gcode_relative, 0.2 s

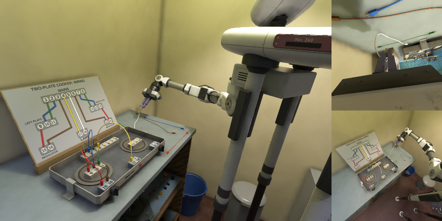R 851 154 106, -25 68 -69, -93 -36 -2, 7. Base. Camera -227 710 539, 77 -53 -35, -54 -84 9

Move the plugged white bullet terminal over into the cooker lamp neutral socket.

G91 G1 X0.4 Y0.2 Z-0.9 A0.0 B0.0 C0.0 S0.0
